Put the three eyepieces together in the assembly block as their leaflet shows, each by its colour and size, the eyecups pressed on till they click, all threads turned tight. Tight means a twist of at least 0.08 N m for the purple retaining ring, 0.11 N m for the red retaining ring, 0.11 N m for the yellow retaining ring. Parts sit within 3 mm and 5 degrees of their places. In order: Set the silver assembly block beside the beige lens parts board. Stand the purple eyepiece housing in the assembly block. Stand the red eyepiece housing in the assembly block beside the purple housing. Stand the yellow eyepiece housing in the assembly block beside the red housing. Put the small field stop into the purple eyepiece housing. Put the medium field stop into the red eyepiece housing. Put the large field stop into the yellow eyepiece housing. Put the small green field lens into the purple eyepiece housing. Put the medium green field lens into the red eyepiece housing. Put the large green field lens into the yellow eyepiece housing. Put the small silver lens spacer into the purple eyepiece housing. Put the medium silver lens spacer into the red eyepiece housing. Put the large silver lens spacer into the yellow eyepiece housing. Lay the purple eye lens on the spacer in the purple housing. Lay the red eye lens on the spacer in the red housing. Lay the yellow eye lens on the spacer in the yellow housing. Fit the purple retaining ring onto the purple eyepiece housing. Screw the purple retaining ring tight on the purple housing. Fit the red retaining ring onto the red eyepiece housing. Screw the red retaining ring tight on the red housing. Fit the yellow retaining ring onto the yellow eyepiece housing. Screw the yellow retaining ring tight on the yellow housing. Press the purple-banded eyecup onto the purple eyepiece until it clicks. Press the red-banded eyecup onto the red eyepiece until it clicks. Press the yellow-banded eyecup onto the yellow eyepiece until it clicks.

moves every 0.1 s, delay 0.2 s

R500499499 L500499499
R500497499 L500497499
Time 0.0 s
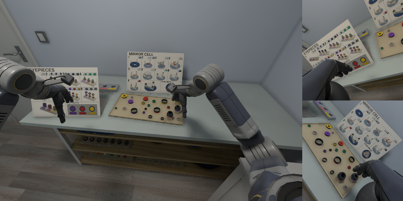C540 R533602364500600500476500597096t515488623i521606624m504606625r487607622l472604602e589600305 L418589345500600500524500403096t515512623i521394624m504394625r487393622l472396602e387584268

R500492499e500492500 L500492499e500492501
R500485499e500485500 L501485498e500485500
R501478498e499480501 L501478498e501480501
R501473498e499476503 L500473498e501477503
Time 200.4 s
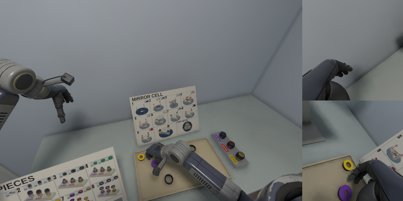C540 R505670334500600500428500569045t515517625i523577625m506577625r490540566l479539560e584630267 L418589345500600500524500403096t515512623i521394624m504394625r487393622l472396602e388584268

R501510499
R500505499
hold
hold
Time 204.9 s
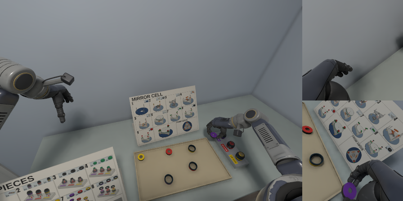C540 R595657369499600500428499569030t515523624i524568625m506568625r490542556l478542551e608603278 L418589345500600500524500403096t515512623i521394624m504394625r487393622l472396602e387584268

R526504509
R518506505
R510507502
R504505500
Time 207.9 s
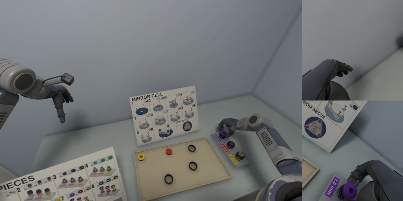C540 R610664375500600500491500600029t515524624i524568625m506568625r490543556l478542551e606610272 L418589345500600500524500403096t515512623i521394624m504394625r487393622l472396602e387584268

R499501499500542499500
R499500499500543499500
R499501499500547500500
R500501499500550500500
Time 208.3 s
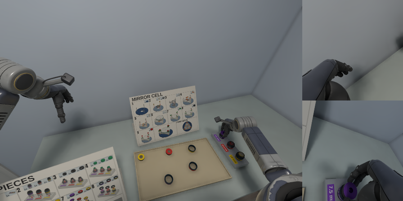C540 R610664375500600500551500586029t514524624i524568625m506568625r490543556l478542551e600616273 L418589345500600500524500403096t515512623i521394624m504394625r487393622l472396602e387584268

R500500499500551499500e482496539
R500500499500551499500
R500500499500551499500
R500500499500550500500
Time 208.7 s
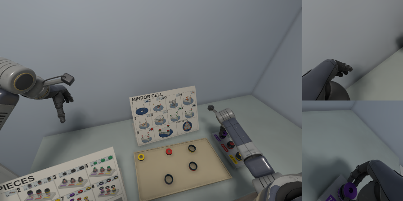C540 R611664375500600501596500528029t514524624i524568625m506568625r490543556l478542551e592615288 L418589345500600500524500403096t515512623i521394624m504394625r487393622l472396602e387584268

R500500499499543500500
R499500499499536500500
R499500498500532500500
R499500498500520500500
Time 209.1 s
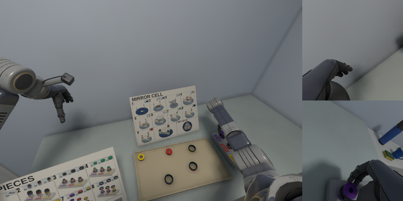C540 R611664375500600500593500464029t514524624i524568625m506568625r490543556l478542551e582606306 L418589345500600500524500403096t515512623i521394624m504394625r487393622l472396602e387584268

R499500498500507500500
hold
R500500499500500500500
R500500499
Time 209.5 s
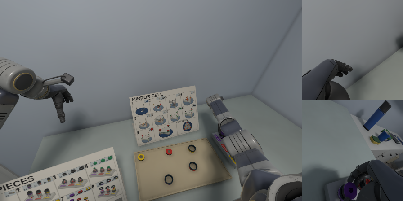C540 R610664375500600500585500448029t514524624i524568625m506568625r490543556l478542551e577601312 L418589345500600500524500403096t515512623i521394624m504394625r487393622l472396602e387584267

Rt503517496m500491497
Rt503513498i499493499m500493498
R500499499t501505499i500497499m500497499
Rt500499500i500501500m500501500
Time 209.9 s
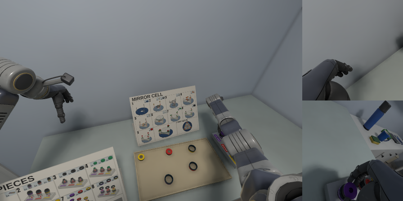C540 R610664375500600500585500447029t514524624i524568625m506568625r490543556l478542551e577601312 L418589345500600500524500403096t515512623i521394624m504394625r487393622l472396602e387584268

R500498499t500498500i500502500m500502500
R499498499500498500500t500497500i500503500m500503500
R500498499500487500500t500496500i500504500m500504500e512511487
R500499498500475500500i500505500m500505500r500500503l500500502
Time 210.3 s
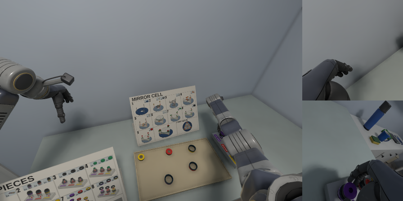C540 R610664375500600500586500448034t514521624i524571625m506571625r490543556l478542551e577601312 L418589345500600500524500403096t515512623i521394624m504394625r487393622l472396602e387584267

R500500497500468500500r500498506l501498505
R500499498501461500500t501499500r500499504l501497505
R499499498500454500500r500498505l501498505e524520456
R499499499500449500500r500499504l500500503
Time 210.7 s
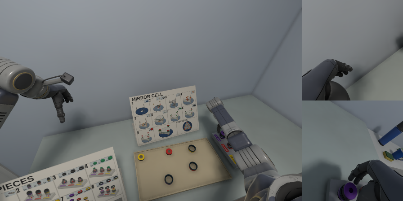C540 R611663375500600500600500493042t514518624i524575625m506576625r490542561l479540555e587611297 L418589345500600500524500403096t515512623i521394624m504394625r487393622l472396602e387584267

R499499499500448501500r500498503l500500503
R499499499500448501500m501500500r500500502e518507460
R499499499501448500500r500500502
R500499499501451500500e518493475
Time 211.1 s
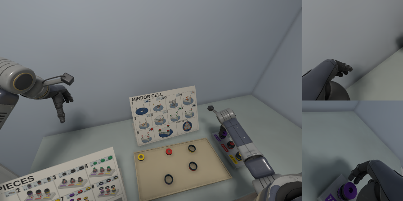C540 R610664375500600499576500566042t515518624i524575625m506576625r490540564l479540559e596617278 L418589345500600500524500403096t515512623i521394624m504394625r487393622l472396602e387584268

R500499499500455501500
R501499499500458501500l500500501
R501499500500460501500
R502499500500461501500
